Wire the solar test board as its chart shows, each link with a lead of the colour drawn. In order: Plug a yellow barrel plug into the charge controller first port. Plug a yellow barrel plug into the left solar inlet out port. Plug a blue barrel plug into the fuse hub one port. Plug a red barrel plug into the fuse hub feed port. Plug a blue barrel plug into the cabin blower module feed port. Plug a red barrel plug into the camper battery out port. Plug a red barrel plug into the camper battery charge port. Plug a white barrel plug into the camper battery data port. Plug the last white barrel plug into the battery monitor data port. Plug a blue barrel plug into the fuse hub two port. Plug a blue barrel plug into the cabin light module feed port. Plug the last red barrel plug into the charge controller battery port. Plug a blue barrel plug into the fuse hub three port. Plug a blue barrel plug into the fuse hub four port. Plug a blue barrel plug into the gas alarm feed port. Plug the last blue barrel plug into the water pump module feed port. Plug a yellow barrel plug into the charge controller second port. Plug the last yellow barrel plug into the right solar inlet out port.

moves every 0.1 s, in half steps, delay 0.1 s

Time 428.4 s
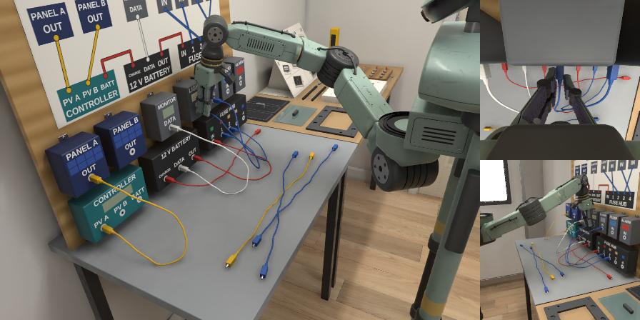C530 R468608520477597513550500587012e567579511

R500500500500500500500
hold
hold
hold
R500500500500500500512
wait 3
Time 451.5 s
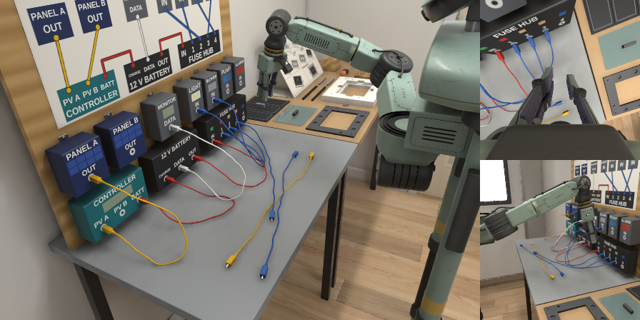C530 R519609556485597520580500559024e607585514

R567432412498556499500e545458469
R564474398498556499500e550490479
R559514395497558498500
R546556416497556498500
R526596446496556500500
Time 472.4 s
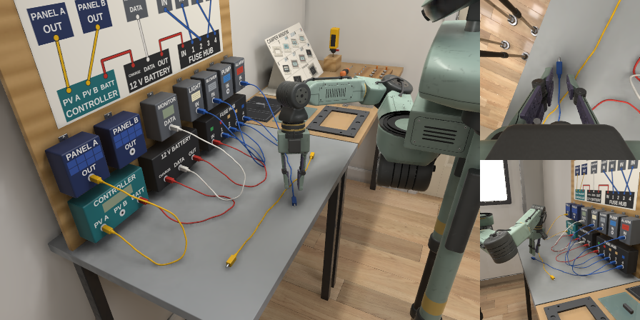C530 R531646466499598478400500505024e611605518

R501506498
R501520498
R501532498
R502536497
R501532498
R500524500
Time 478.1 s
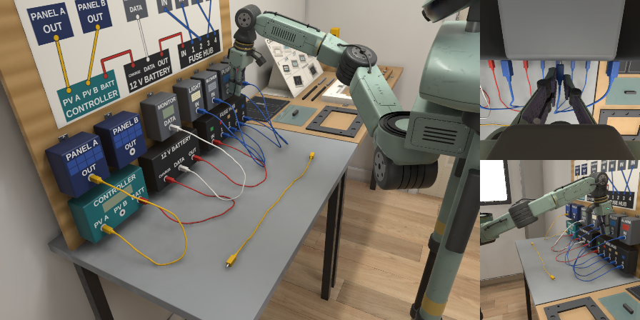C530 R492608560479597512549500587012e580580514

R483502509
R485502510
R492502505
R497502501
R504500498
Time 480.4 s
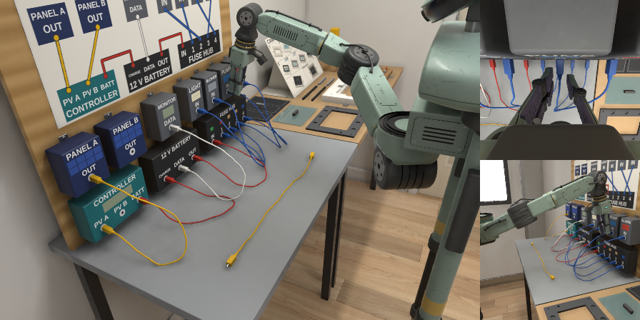C530 R494606559478597512549500587024e582580514

R558468446500490500500e570482493
R561480418498478499500e581488490
R561492392499468497500e585500491
R548502375499462497500e574510493
R527510367497460498500e549512497
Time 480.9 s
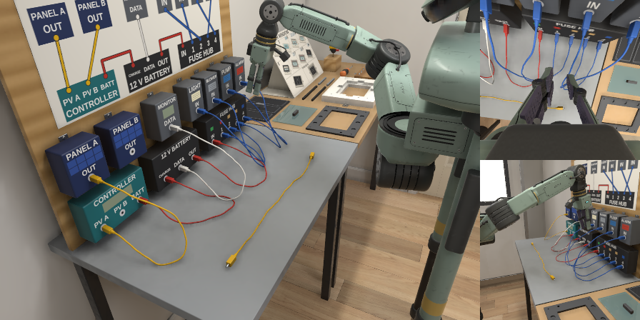C530 R509600538476597509532499595024e602577512

R504518365497460498500e521512501
R489522360497460498500e497510505
R481522360497462498500e477506507
R477524360497460498500e467504508
R477522364497462498500e457502509
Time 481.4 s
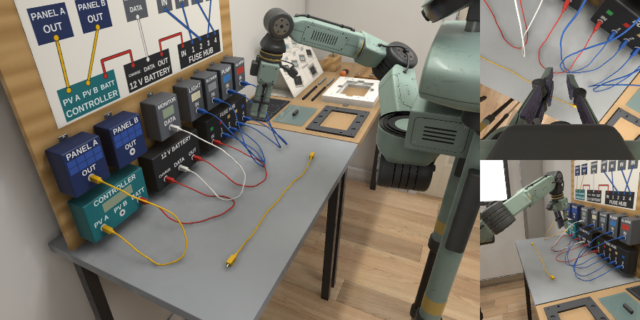C530 R508605501476597500497499600024e607579512

R477522360498460499500e446498507
R477524360498460499500e436496506
R477522364498462499500e426492502
R477522364498462499500e403510507
R477522360498460499500e386520504
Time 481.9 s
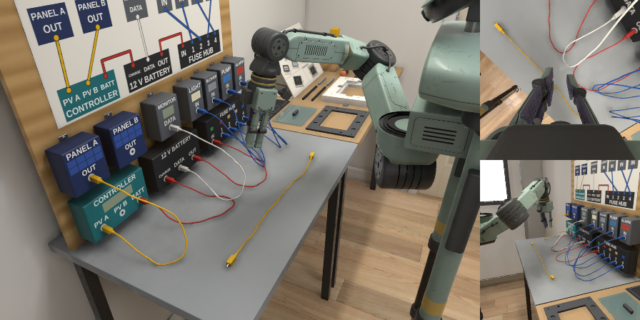C530 R502611465479597492463499593024e593578513

R477522364498462499500e388506488
R478526366498462499500e380508479
R477534364498460499500e365524472
R471552373498460499500
R469576397499460502500
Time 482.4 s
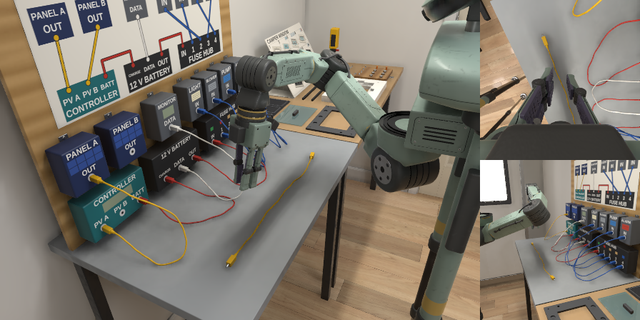C530 R496619428484598486432500573024e560581510

R469594416499462502500
R472598441498470499500e436544475
R481590463498478499500
R491566483499488502500
R498540496
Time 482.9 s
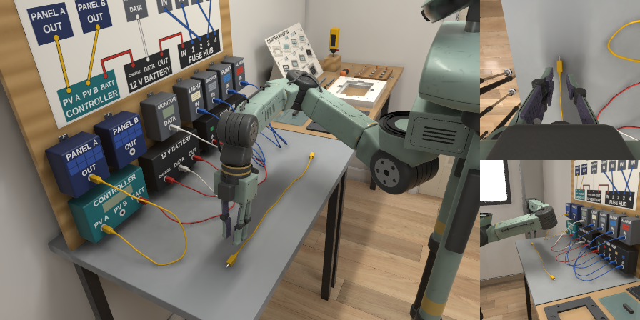C530 R489643411490598482414501552024e538591502

R499518502
hold
hold
hold
R500512500500496500500
R499526497500494500500
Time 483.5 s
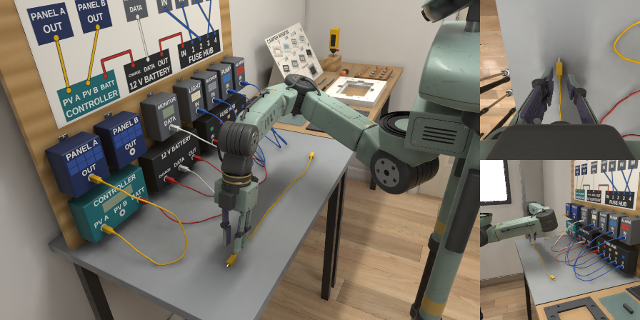C530 R489647411489598482414500551024e537594502

R499532497500496500500
R500530500500498500500e501508503
R502526501500498500500
R500518500
R500510500
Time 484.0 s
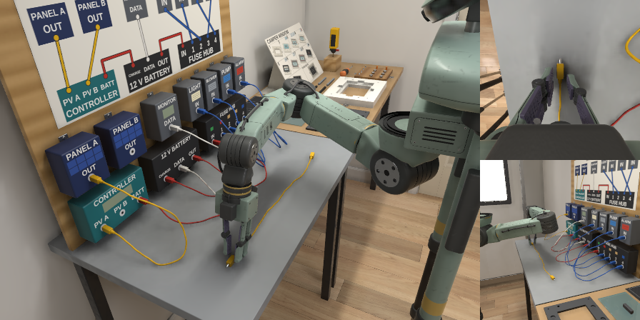C530 R489654411490598481412500548024e536598503

hold
hold
R500502500500500500476
hold
hold
hold
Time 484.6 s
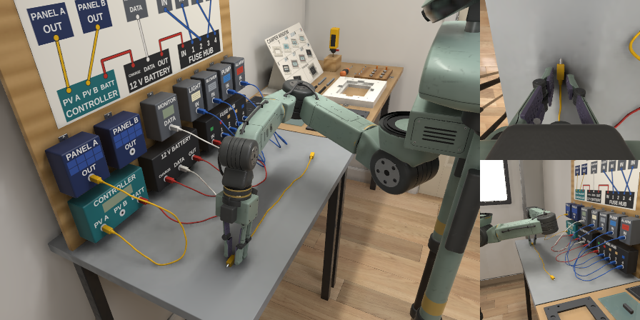C530 R489655411490598481412500548019e536598503

hold
hold
hold
hold
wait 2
R500480500500502500500
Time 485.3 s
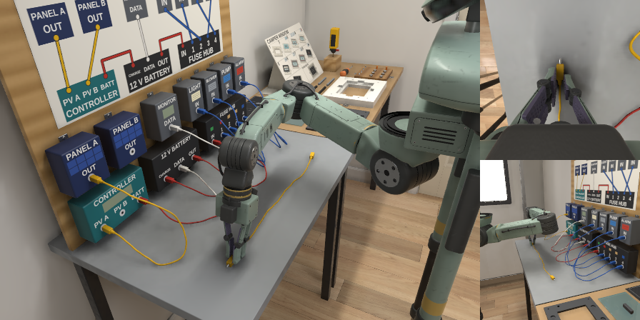C530 R489655411490598481412500548012e536598503

R495460501500506500500
R479450508498520499500
R457452516498536499500e501466491
R442468523498548499500e499468490
R433486525497552501500e496478491
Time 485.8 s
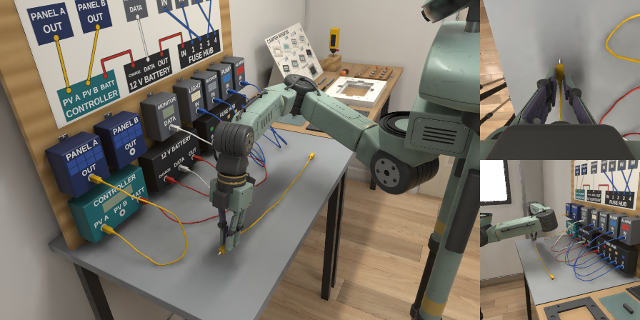C530 R484646413487598482421501561012e537593502

R428496527497554501500e491482488
R427496528497556501500e487482483
R427494528497558501500e485484482
R430494528499556502500e484484481
R427494528498556503500e481482477
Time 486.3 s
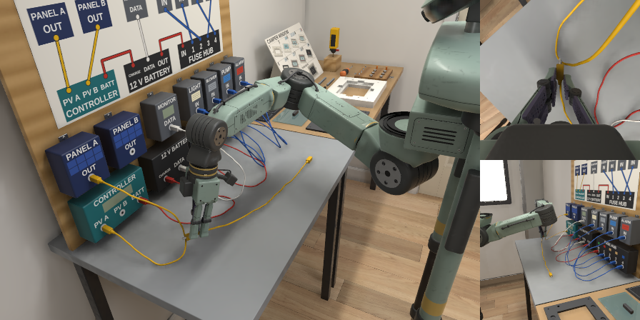C530 R465644420481597488461504592012e534588498

R430496528498554503500
R430494528498556503500
R431494529499554502500
R429494529498556503500e471490466
R427496528498554503500e471492464
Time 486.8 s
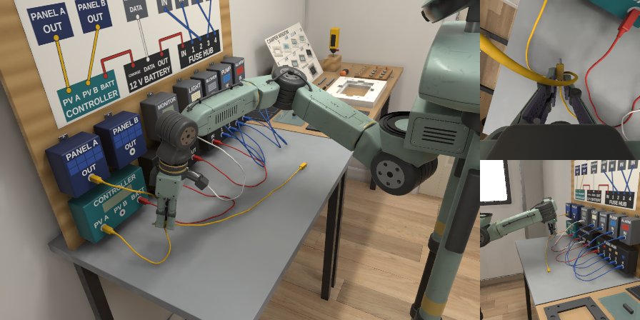C530 R446642428476597498512505599012e527585491

R428502531498546503500e469498463
R432510531499534502500
R445512525501520503500
R465512516501510503500
R484506507
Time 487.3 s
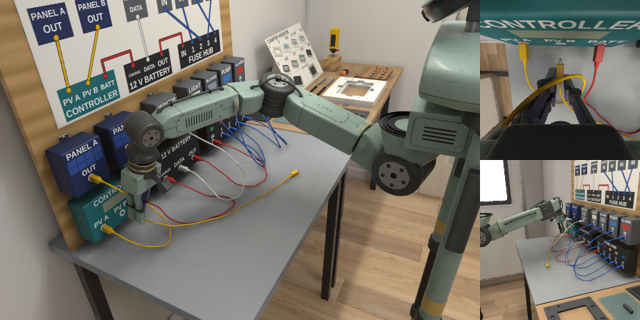C530 R428643436475597506548507587012e519586481

hold
R500500500
hold
R499500502
R495500504
R490502505
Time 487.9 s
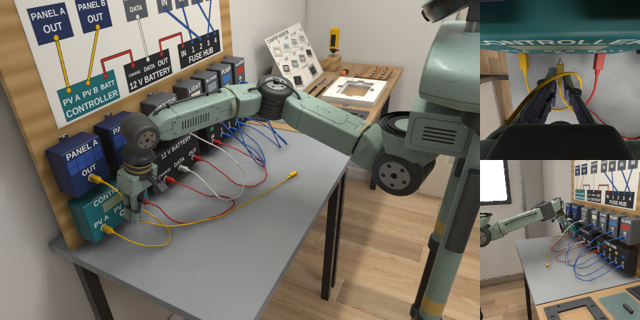C530 R425644437474596506549507587012e518587481

R487502506
R487500506
R487500506
R486500508
R483502509
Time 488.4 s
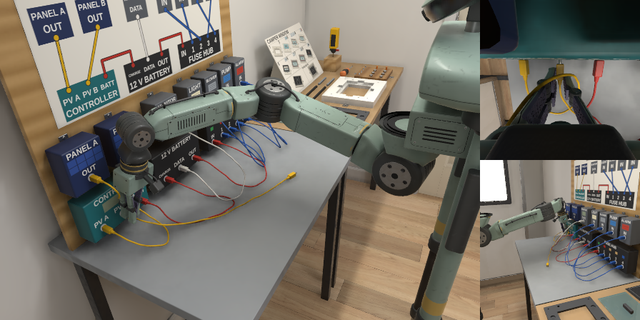C530 R423644438475597506549507587012e516589479

R482502510
hold
hold
R497502501
R503500499e505488503
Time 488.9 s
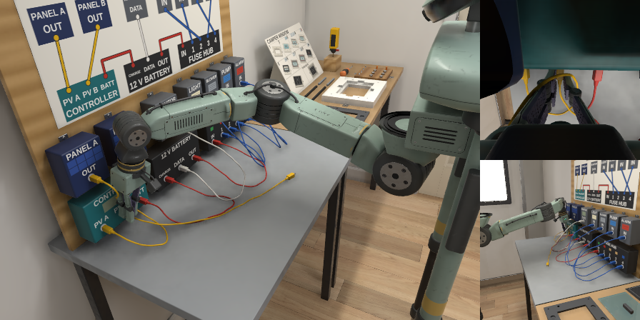C530 R421644439476597506549507587012e516589478

R505500499e505488503
Re501500503
hold
hold
R500500500500500500500
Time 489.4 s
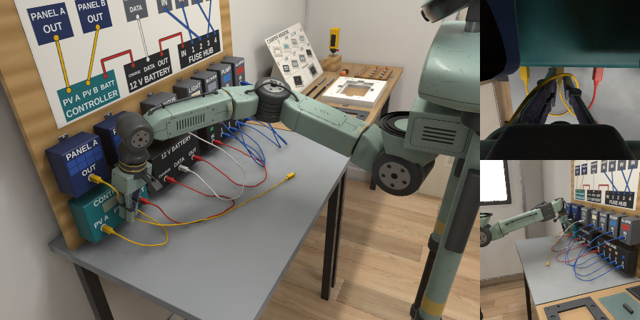C530 R421644439474596506549507587012e516588479

hold
hold
hold
R500500500500500500512
hold
hold
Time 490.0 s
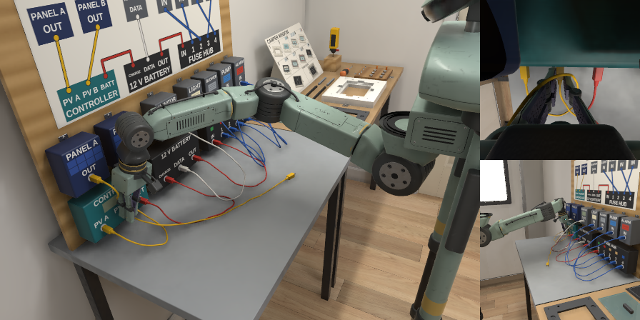C530 R421644439474596506549507587013e516589479

hold
R503498499
R514490492501502498500
R529480487
R544470482500504500500
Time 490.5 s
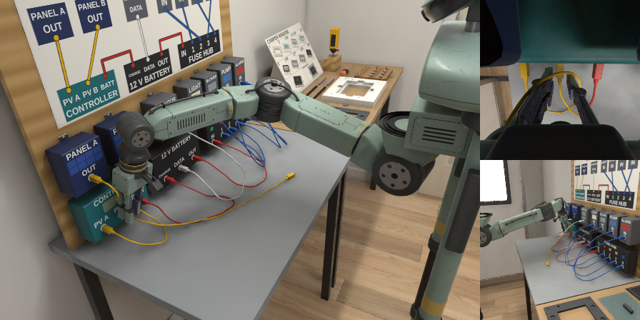C530 R423644438474596507549507587024e517588479

R555464482498506499500
R576456502499518497500e537482536
R593452528501532498500e545498553
R604450549501540498500e557494560
R608452558499544497500e567476555
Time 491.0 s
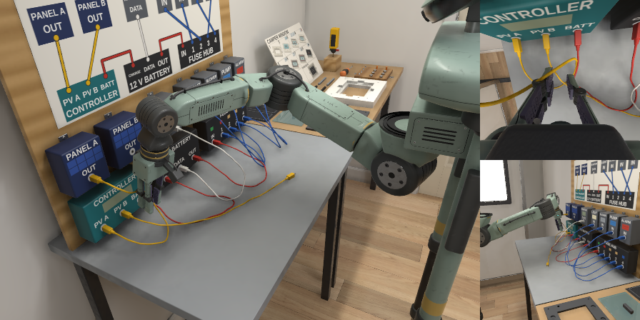C530 R440633438476596510561507579024e526583488

R607452562500548496500e577462546
R607452562500548496500e581460540
R608452561500548496500e583462536
R610452562499548495500e588464532
R607454562499546495500e591468527
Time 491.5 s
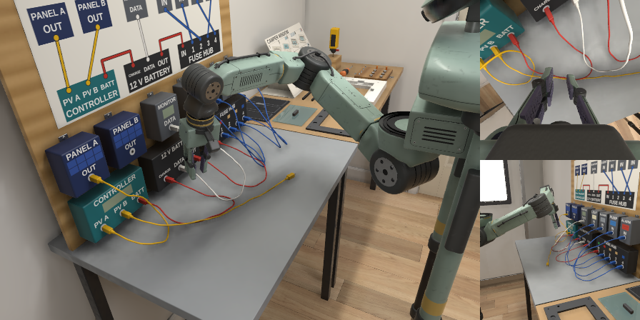C530 R467621452482597518586506551024e547575501

R609452563500548496500e596470523
R608452561500548496500e597474517
R607452560499546495500e600476512
R610452562499548495500
R608454561498548496500
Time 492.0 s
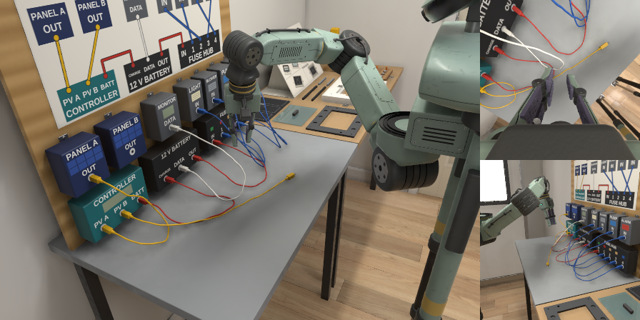C530 R499607470494597523600504505024e574567507

R602476559498550496500
R593506558499554495500e588512504
R570552551499556495500e567528510
R543596540498554496500
R525620532499550497500
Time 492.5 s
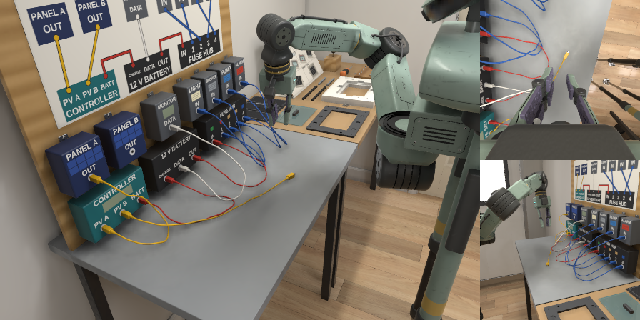C530 R523604484506597522593502463024e599570509

R518624527499548497500
R513614522498538499500
R509604517499530502500
R505576508499518502500
R503550502500508500500
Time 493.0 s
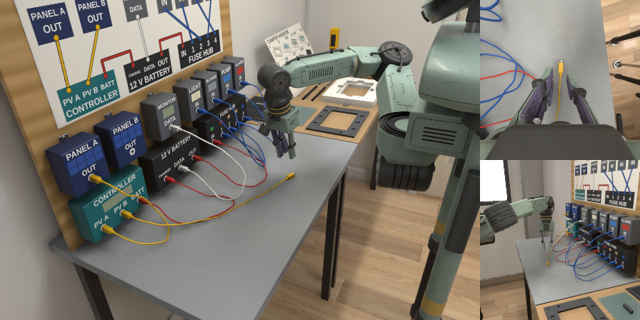C530 R529638492516598515568500427024e605580513

R500524500
hold
hold
hold
hold
R498516499e499500502
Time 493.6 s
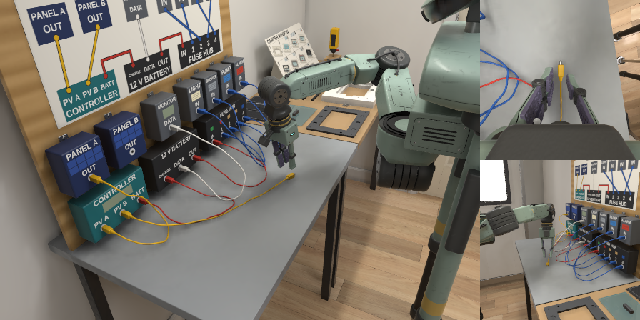C530 R529644492517598514565500424024e604583514

R498532496499498502500e498508503
R498540496500496500500
R499540497
R499532497
R498522499
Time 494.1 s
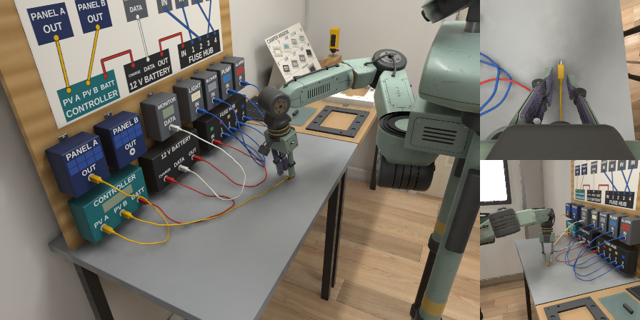C530 R529652492517598514566500425024e603585515

R500512500
hold
hold
R500502500500500500476
hold
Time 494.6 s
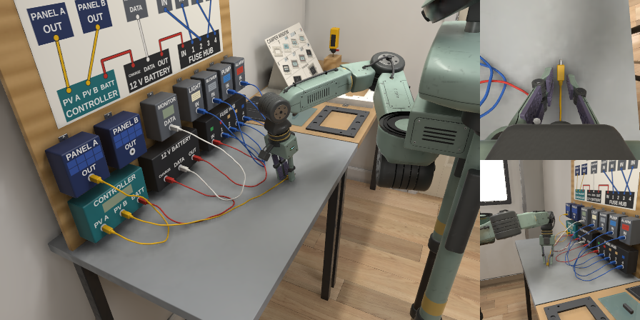C530 R529655492516598514566500425024e603587516

hold
hold
R500500500
hold
hold
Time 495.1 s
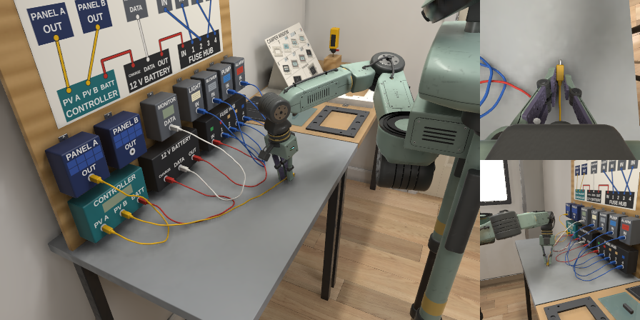C530 R529655492516598514566500425012e603587516

hold
R500478500500498500500
R499452497500494500500
R489422487500484500500
R476404474500470500500
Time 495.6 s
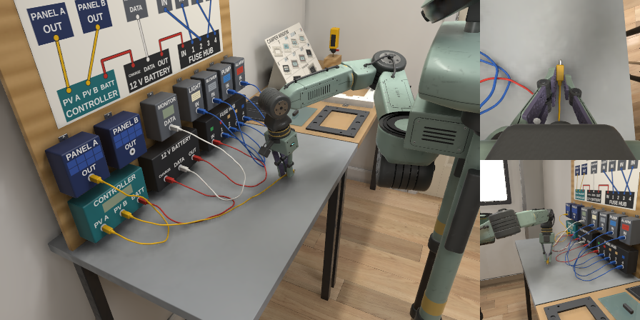C530 R529650491516598515568500427012e603585515

R460396457501456498500e453454488
R452396448501446498500e440454487
R448396443501442498500e434460486
R446396442501440498500e430464484
R445402441501440498500
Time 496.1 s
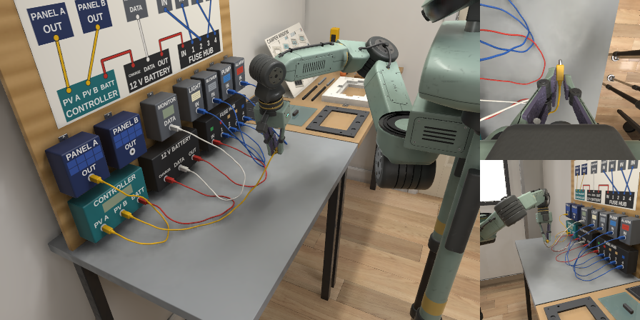C530 R519623480509597521592501460012e592574512

R441412439500440500500
R430436437500440500500
R422460436502440501500
R412480433502440501500
R408492433502440501500e409500469
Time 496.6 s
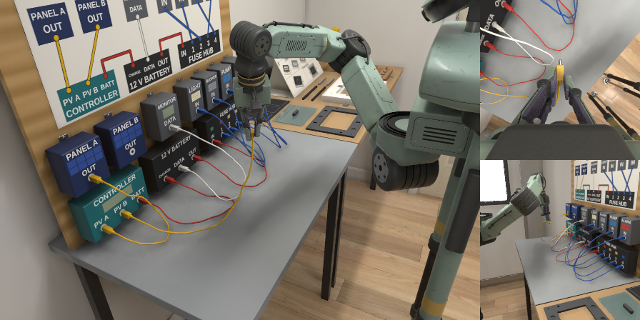C530 R501602464497597523599500516012e569568506

R406498432502440501500e411504465
R403500432501440503500e414512465
R397502438501440503500e418516462
R393504449501444503500
R394510478501456503500
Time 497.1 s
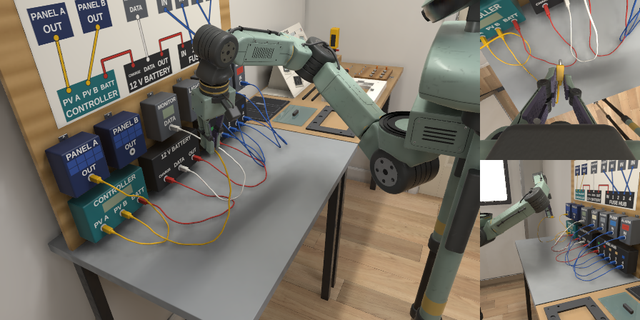C530 R475601446485597519576499565012e545569496

R396516505500468504500
R403518526498478503500e462524482
R411518535501484503500e469518481
R416518538501488503500e469518481
R423518538501492503500e469520481
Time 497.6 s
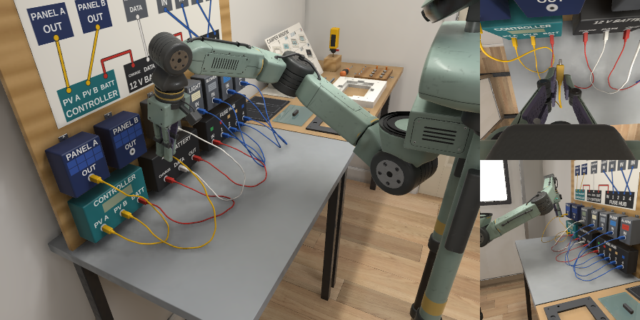C530 R451604446480597513555500583012e531576489

R441516532501494503500e477514484
R459512522502496501500
R479504511502498501500
hold
hold
